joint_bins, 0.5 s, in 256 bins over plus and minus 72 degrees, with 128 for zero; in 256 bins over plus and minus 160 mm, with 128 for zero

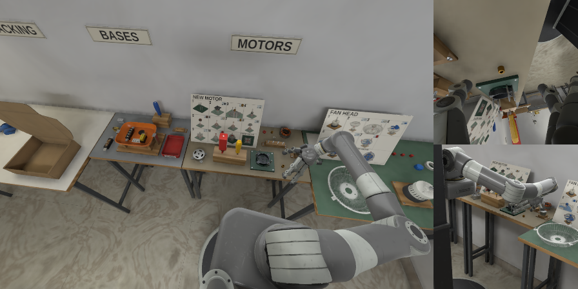R joints 74 106 83 90 144 -99 49, 541 -90 57, -15 62 -77, -98 2 21, 140, tips 0 -83 177, 30 125 157, 0 80 179, -30 125 157. Torso joints 853. Base. Camera 9 174 910, 54 14 -83, 26 -97 0

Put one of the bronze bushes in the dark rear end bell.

123 126 130 128 124 120 116 179 128 137 128 128 128 128 128 113 128 128 128 128 128 128 128 128
